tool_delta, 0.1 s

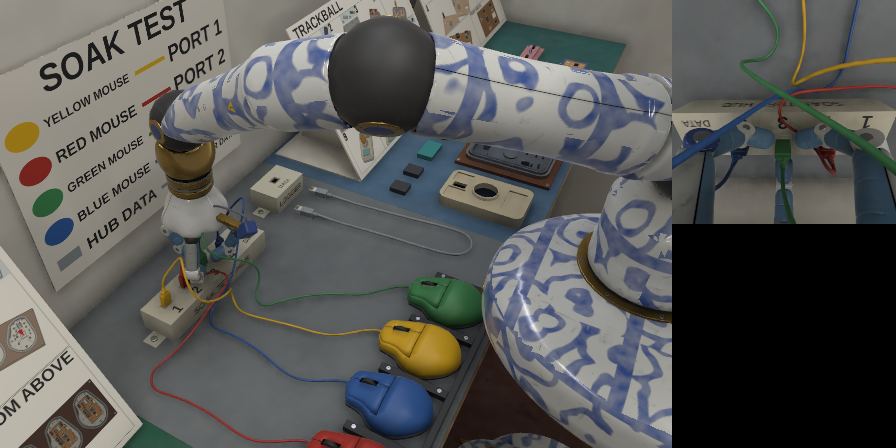R -199 630 652, -4 100 4, -87 -2 -50, 23, tips 0 -19 133, 17 11 133, -17 10 133. Base. Camera 675, 0 65 76, 100 0 0

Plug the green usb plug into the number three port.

R500499493500500500499t500501500i499499500m500500500 B500500500
